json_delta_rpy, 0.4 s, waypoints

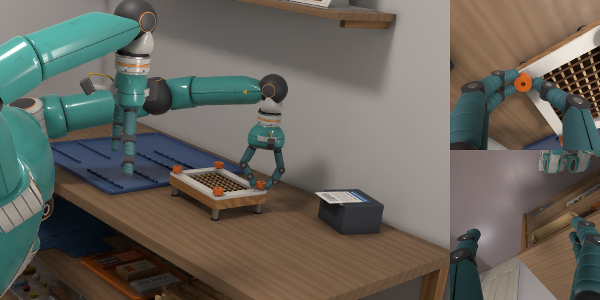R 292 -329 270, 0 0 -100, 0 100 0, 126, tips 0 -75 146, 12 74 147, -12 74 147. L 674 134 84, 0 0 -100, -99 17 0, 19, tips 0 18 145, 12 -17 146, -12 -18 147. Base. Camera 177 -1576 637, 22 94 -26, 97 -20 11

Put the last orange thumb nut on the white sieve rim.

{"right": {"position": {"x": 0.0, "y": 0.1, "z": 0.0}}, "left": {"position": {"x": 0.6, "y": -2.3, "z": 1.5}, "rotation": {"roll": 0.0, "pitch": 0.0, "yaw": 39.7}, "grip": 0.24, "thumb": {"thumb_x": 0.0, "thumb_y": 5.0, "thumb_z": 0.5}, "index": {"index_x": 0.0, "index_y": -7.2, "index_z": 0.0}, "middle": {"middle_x": 0.0, "middle_y": -5.1, "middle_z": -0.4}}, "base": {"forward": -0.5, "left": -0.1, "turn_left": 0.0}}
